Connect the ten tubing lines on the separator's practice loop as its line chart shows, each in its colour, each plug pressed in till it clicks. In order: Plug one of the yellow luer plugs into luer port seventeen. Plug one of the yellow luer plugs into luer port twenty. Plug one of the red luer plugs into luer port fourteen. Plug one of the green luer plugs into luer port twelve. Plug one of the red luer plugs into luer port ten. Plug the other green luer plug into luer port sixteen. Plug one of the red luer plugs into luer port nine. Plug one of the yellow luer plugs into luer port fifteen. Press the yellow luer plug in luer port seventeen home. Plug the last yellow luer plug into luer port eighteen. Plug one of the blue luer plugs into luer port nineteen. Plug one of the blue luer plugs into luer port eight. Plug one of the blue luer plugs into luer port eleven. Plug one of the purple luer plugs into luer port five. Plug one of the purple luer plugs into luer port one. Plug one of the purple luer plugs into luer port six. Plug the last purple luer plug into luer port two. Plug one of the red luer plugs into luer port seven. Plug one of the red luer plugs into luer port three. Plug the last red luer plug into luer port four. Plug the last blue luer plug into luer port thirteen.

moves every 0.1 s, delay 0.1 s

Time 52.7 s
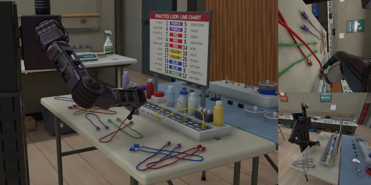C513 R494619653537570561431476568002t512528604i513548605m506537553r492534548l482534543e455577565

R496480497509523522500t502515495i503486494
R499485499509524522500t502517494i503484493r499501500
R502488499508524522500t502518493i502482492
R505491501508523522500t503516494i499484493
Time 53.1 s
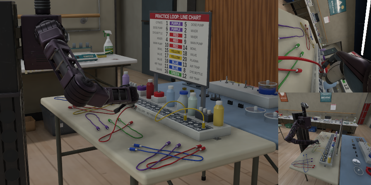C513 R493612652534574558467452581000t511530604i519547605m506538553r492535547l482535542e449574558

R508493502509523522500t506513496i497486494r500501499
R510496504509523522500t507511497i498488495
R513498504508523522500t507508498i499492497
R515498505508523522500
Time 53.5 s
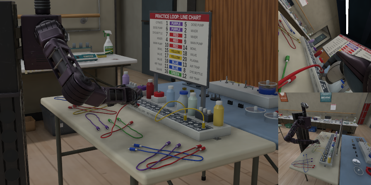C513 R496610652528577557510439579002t511529604i514548605m506538553r491536547l482535542e448572556

R516498506508523522500i501493498
R517499507508523521500t502510497
R519499508507523521500t501511497i501491497
R521500509507523522500t501512496i502489496
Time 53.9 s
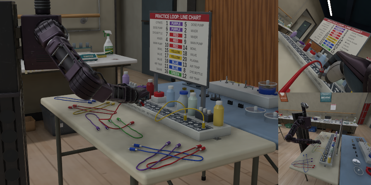C513 R503610654523579557551440562002t514529604i513548605m506538553r491536547l482535542e455568557

R523499510507523522500t501514495i502486495
R526499510508523522500t502516494i503484493
R528498512508523521500t502518493i503483492
R531499513508523522500t502520492i504481491e522499523
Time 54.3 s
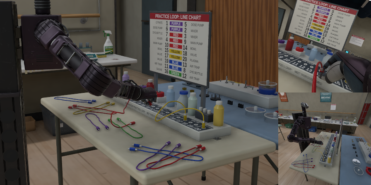C513 R512610658517579559583456535001t514529604i514548605m506538553r491536547l482535542e463566563

R532500514507523522500e523498526
R533504514507523521500e521500528
R530508514507521520500
R526513512505517515500
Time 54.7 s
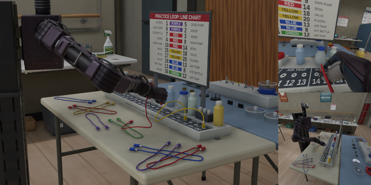C513 R525611663512577563598481503001t512529604i513547605m506538553r491536547l482535542e471566573

R520515510503512510500
R512512506501506505500
R505507504i504480491
R501503501t502518493i503483493
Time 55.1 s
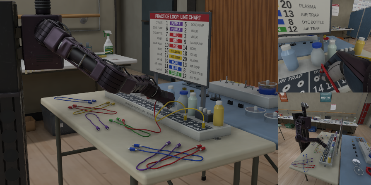C513 R532616667511575565599495489001t512529604i513547605m506538553r491536547l482535542e475569582

Rt501511496i502489496
Rt501509497i500490497
hold
hold
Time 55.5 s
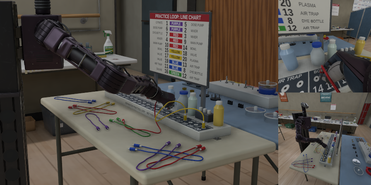C513 R533616667511575565599495489002t511529604i513548606m506538553r491536547l482535542e475569582

Rt503510497i502490496
R499500502500500501500
R499501505499500503500
R499502509497500505500
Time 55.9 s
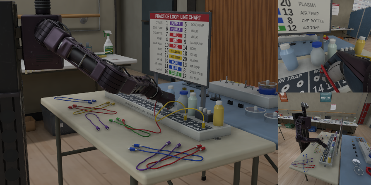C513 R533617667511576565599496489002t511528604i514548605m506538553r491536547l482535542e475569582

R499503512496500508500
R499504511496501508500
R499504509497500506500
R499505504498500503500
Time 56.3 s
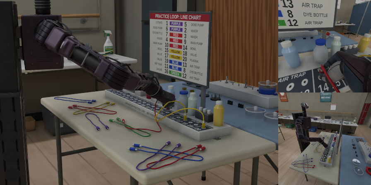C513 R532618671504579561599504488002t511528604i514548605m506538553r491536547l482535542e478567587

R499504502
R499504501
R499503501
R499504500
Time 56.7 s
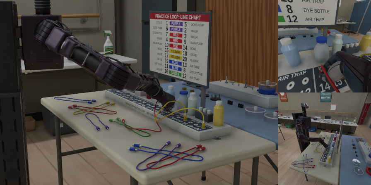C513 R532620672502580560599506488002t511528604i514548605m506538553r491536547l482535542e479567589

R499504500
R498505500t502513497i501488496
R498506501t502515496i502486495
R498507501t503517494i503484493
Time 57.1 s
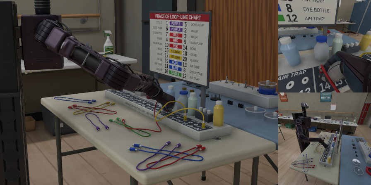C513 R532621671502580560599506488002t512528605i513547605m506538553r491536547l482535542e478568589

R499507502t502519492i503482492
R500507501t503521492i502481491
R501507500t502522491i499481490
R500508499
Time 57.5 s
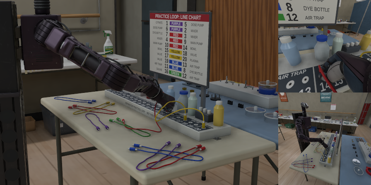C513 R532622672503580561599506488002t512528604i515546605m506538553r491536547l482535542e478568590

R498508498
R497508499e500500500
R497509501
R498509502
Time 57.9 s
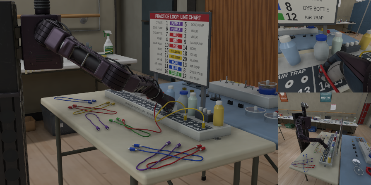C513 R532622671503579561599505488001t513529604i516547605m506538553r491536547l482535542e478568589

R499509501
hold
hold
R499507501t502529486i503473485
R500505501499500502500t502531485i503471483
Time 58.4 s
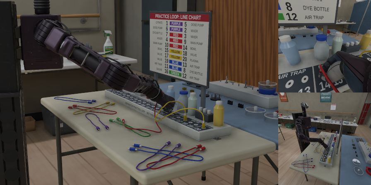C513 R532622671503579561599505488001t513529604i516547605m506538553r491536547l482535542e478568590

R500504501498500503500t503531484
R500503500498500504500i505471482
R500504500499500505500
R500505500499500505500
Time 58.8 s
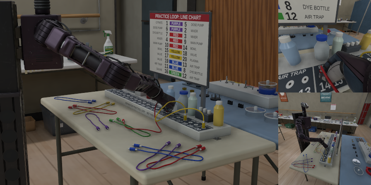C513 R532622672501580560599508488001t511529604i515546605m506538553r491536547l482535542e479567590

R500506500t506532484i505471483
R500508500499500502500
R499509500
R499510500
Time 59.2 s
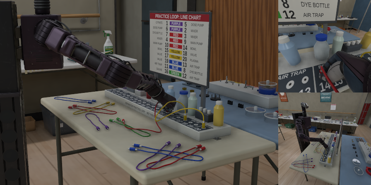C513 R532622672497580560599512489001t511528604i515546605m506538553r491536547l482535542e480566591

R499510501
hold
hold
hold
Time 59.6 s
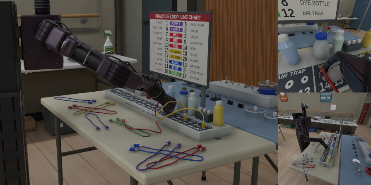C513 R533623672497580560599513489001t511529604i515546605m506538553r491536547l482535542e480566591

hold
R499504500t505530486i504473485m500500501r500500501l500500501
R498500500t503516494i501487494m500499504r500500503l501499503
Rt502499499i499505499m499498508r500498506l501498506
R499500500t502493500i499511500m499500506r500498507l500499504
R499496497t502492500i499512500m500500502
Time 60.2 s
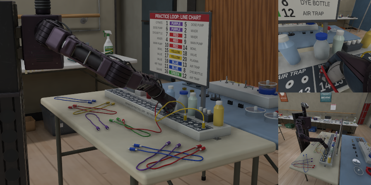C513 R532623672496580560598513489003t511527604i513549605m505536558r492535551l482533546e480566591

R499488494t501492501m500500502r500499503l500500501
R497474487i500503500m500499503l500500501
R494463481500499499500i500499500r500500501l500500501
R488459480499492494500l500500501e497474467
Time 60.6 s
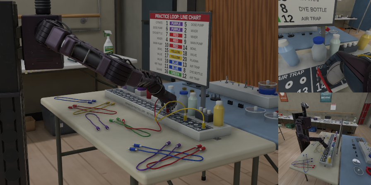C513 R532616668497580560598513488016t513519605i513559605m505536562r492533555l482534548e480563587

R484463483497483489500t500501500
R482471488496477485500t500502499
R481477493496475484500l501500501
R480483496496474483500t500501500
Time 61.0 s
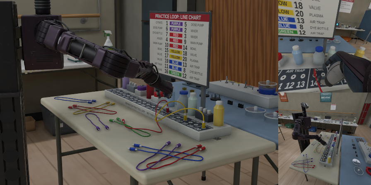C513 R526603661496583556599497511014t513520604i513558605m505536562r492534556l482533549e478554575

R480487498496474483500
R482490499496476483500l500499501
R483492500497479485500
R489495500498486490500
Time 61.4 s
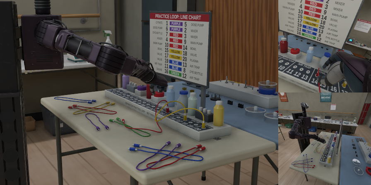C513 R519598660499587550587477543014t513521605i513558605m505536562r492534556l482533550e475549568

R493497500499492495500
R497499500499497498500
hold
hold
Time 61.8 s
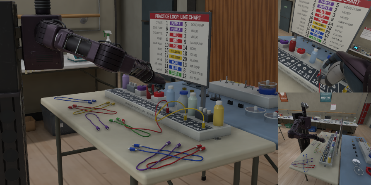C513 R517597660500588548580471552014t513521605i513558605m505536562r492534556l482533550e474547566

B500500501
B500496510
B501489527
B503482546
B504478558
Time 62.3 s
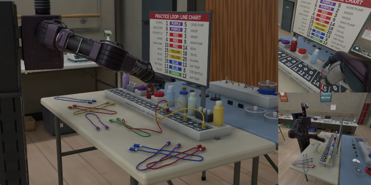C513 R517597662498588548578471555014t513521605i513558605m505536562r492534556l482533550e478547567

B504477562
B504477559
B503482548
B502488532
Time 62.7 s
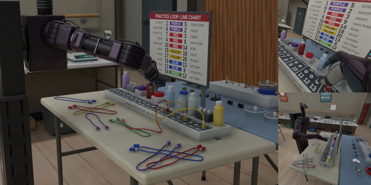C513 R517597675490588547568471567014t513521605i513558605m505536562r492534556l482533550e494547575

hold
hold
hold
hold
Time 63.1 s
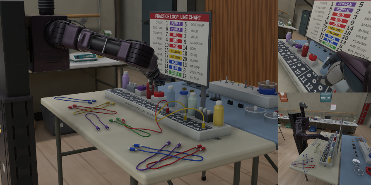C513 R516597680487588547564471571014t513521605i513558605m505536562r492534556l482533550e499547579

hold
hold
hold
R494499500
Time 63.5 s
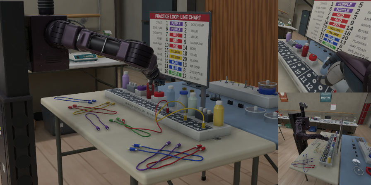C513 R516597680487588547564471571014t513521605i513558605m505536562r492534556l482533550e499547579

R490499500500498498500
R490498503501491492500
R492498506502483486500
R495498508503478481500
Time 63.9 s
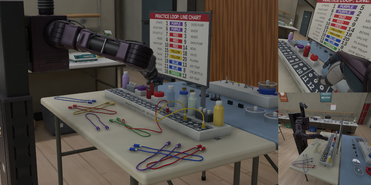C513 R514597680489588546560469574014t513521605i513558605m505536562r492534556l482533550e498548578

R497498509504476480500
R497499508504475479500
R495500505503475480500
R493501503503475479500
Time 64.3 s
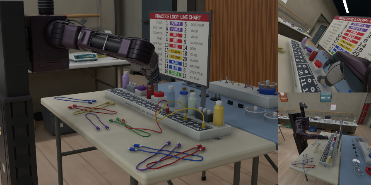C513 R513596683497587549524453585014t513521605i513558605m505536562r492534556l482533550e500544581

R491501501504476480500
R489502499504475481500
R488503498504475481500
R488503496505474482500
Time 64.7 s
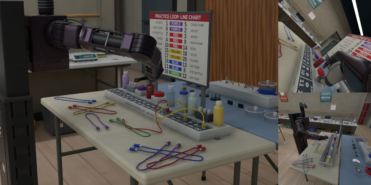C513 R510597683504584554481448583014t513521605i513558605m505536562r492534556l482533550e502541584

R486504495505474482500
R485505494505474482500
R484505493505474483500
R483507492505472484500
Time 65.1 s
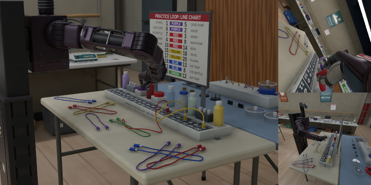C513 R505598682505579561441453566014t513521605i513558605m505536562r492534556l482533550e503540587

R483508491505472485500
R481509490506472486500
R480510489506472487500
R479512488506471487500
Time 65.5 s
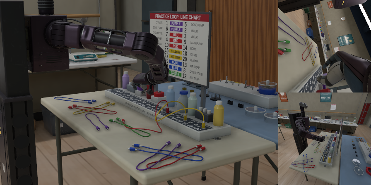C513 R498601678496574568413464534014t513521605i513558605m505536562r492534556l482533550e504540590

R479514487506471488500
R477516484505470490500
R474517483505470491500
R473520482505470492500
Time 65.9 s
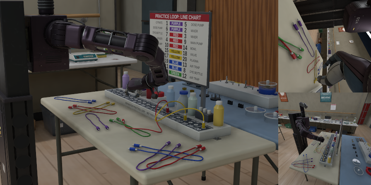C513 R490607672481569569403478494014t513521605i513558605m505536562r492534556l482533550e504542594

R473522483505470493500
R474525484504470495500
R476526487503471496500
R480527492502477497500
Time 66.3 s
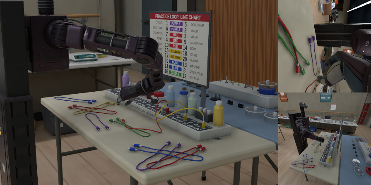C513 R479615665460567562412489454014t513521605i513558605m505536562r492534556l482533550e505546600

R485525496500485498500
R491518499500493499500
R496510500
R498504501
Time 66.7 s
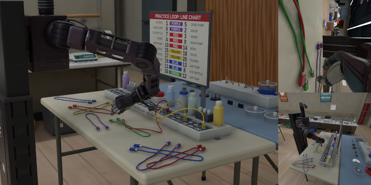C513 R472625662448568552425493434014t513521605i513558605m505536562r492534556l482533550e504552608

hold
hold
R499499500
hold
hold
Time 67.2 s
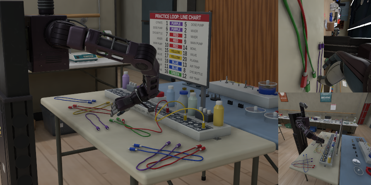C513 R472626662448568552425493434014t513521605i513558605m505536562r492534556l482533550e503552609

hold
R496501504
R493503507499499500500e500500511
R490507510
R490510512
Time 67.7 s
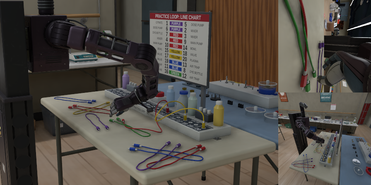C513 R471627664447568551425492434014t513521605i513558605m505536562r492534556l482533550e503553610

R491514508500499499500
R495516504500499499500
R498513501
R499508501
